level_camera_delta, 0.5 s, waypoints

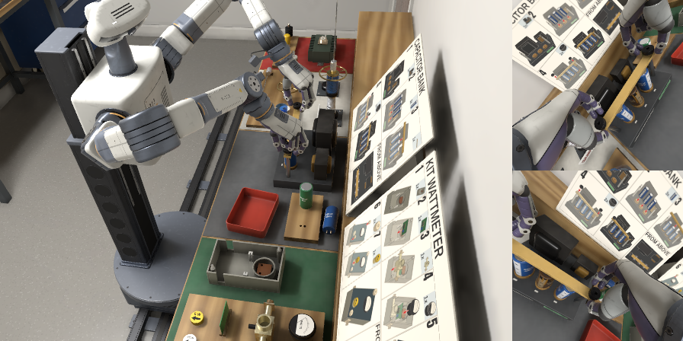R 33 842 953, 0 100 0, 98 0 -19, 30, tips 15 24 124, 24 69 126, 6 70 126, -10 40 66, -21 39 59. L 71 841 1151, 0 100 1, -80 0 60, 30, tips 15 -24 125, 24 -70 125, 6 -69 125, -10 -40 66, -21 -39 60. Base. Camera 986, -5 69 72, 100 7 0

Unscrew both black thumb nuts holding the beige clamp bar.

R500500500499610501499t500499500i500501500m500500500r500501499l500500500 L501500500500606501499i500500500m500500500r500500500l500500500 B500500500
